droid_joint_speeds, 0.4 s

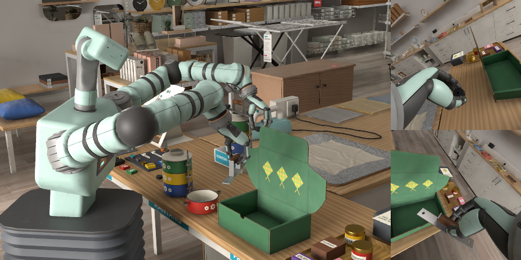R joints 114 63 -82 108 -117 89 -112, 511 -96 293, -14 30 -94, 94 -27 -22, 13, tips 12 25 105, 18 50 106, 4 51 105. L joints 96 85 -78 95 127 -61 30, 562 276 270, -9 -24 -97, -94 34 0, 18, tips 14 -24 104, 18 -54 105, 4 -55 105. Torso joints 220. Base. Camera 613 -1528 812, -14 95 -29, 99 14 -4

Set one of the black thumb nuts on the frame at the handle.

[0.01, 0.00, 0.00, 0.01, 0.00, 0.01, 0.01, 1.00, 0.000, 0.000, 0.000, 0.000, 0.000, 0.000, 0.000, 0.000, 0.000, 0.00, 0.01, 0.00, 0.01, 0.00, 0.00, 0.00, 0.96, 0.000, 0.000, 0.000, 0.000, 0.000, 0.000, 0.000, 0.000, 0.000, 0.000, -0.006, 0.000, 0.050]
